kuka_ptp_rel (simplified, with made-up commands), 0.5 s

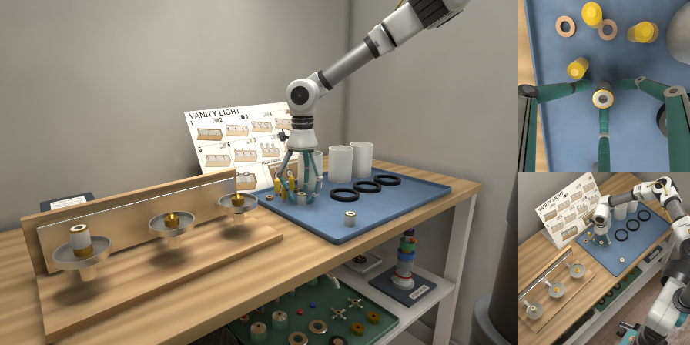R joints 78 52 -114 74 -89 56 -28, 531 -344 24, 0 0 -100, -62 -79 0, 40, tips 0 -26 199, 23 13 199, -23 14 199. Torso joints 515. Base. Camera 36 349 369, 66 -69 -30, -73 -68 -3

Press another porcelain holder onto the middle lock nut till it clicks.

GRIP(28.6)
SET_thumb({thumb_x 0.0, thumb_y 6.4, thumb_z 0.0})
SET_index({index_x -6.7, index_y -3.4, index_z -0.1})
SET_middle({middle_x 5.8, middle_y -4.1, middle_z -0.3})
